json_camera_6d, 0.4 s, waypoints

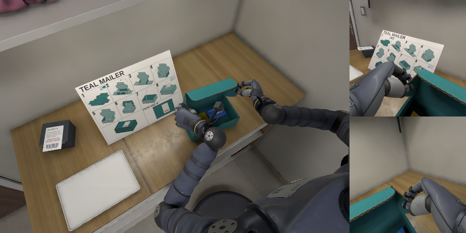R 272 -121 871, -58 -9 81, 49 -83 26, 0, tips 17 40 124, 24 55 127, 6 51 123, -10 43 56, -22 41 51. L 47 -35 824, 6 -33 94, 96 28 4, 0, tips 17 -41 125, 23 -57 126, 5 -52 125, -10 -43 56, -22 -42 51. Base. Camera 870, -1 -50 -86
{"right": {"position": [0.272, -0.121, 0.871], "rotation": [-0.644, -0.552, -0.529, 0.494, -0.829, 0.262], "gripper": 0.000, "thumb": [0.017, 0.040, 0.124], "index": [0.024, 0.055, 0.127], "middle": [0.006, 0.051, 0.123], "ring": [-0.010, 0.043, 0.056], "little": [-0.022, 0.041, 0.051]}, "left": {"position": [0.047, -0.035, 0.824], "rotation": [0.274, -0.902, -0.333, 0.960, 0.277, 0.041], "gripper": 0.000, "thumb": [0.017, -0.041, 0.125], "index": [0.023, -0.057, 0.126], "middle": [0.005, -0.052, 0.125], "ring": [-0.010, -0.043, 0.056], "little": [-0.022, -0.042, 0.051]}, "base": [0.000, 0.000, 0.000]}

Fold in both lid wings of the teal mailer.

{"right": {"position": [0.260, -0.088, 0.880], "rotation": [-0.557, -0.503, -0.661, 0.562, -0.814, 0.146], "gripper": 0.001, "thumb": [0.017, 0.057, 0.117], "index": [0.021, 0.040, 0.121], "middle": [0.006, 0.049, 0.123], "ring": [-0.010, 0.043, 0.056], "little": [-0.021, 0.041, 0.051]}, "left": {"position": [0.072, -0.017, 0.840], "rotation": [0.287, -0.826, -0.485, 0.958, 0.235, 0.167], "gripper": 0.000, "thumb": [0.015, -0.059, 0.118], "index": [0.021, -0.045, 0.121], "middle": [0.006, -0.044, 0.121], "ring": [-0.011, -0.042, 0.056], "little": [-0.022, -0.042, 0.051]}, "base": [0.000, 0.000, 0.000]}
